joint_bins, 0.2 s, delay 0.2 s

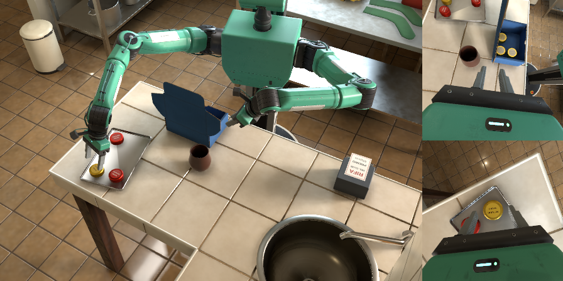R joints -64 139 50 59 104 -66 42, 794 -495 71, 31 -18 -93, -48 -87 1, 72. L joints 111 30 -90 87 -45 72 -46, 583 2 225, -14 -63 -77, -97 23 -1, 30. Torso joints 543. Base. Camera 1676 277 1404, -62 -21 -75, -28 96 -2

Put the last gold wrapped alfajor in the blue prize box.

124 129 123 129 129 137 130 167 128 128 128 129 128 128 128 69 129 128 128 128
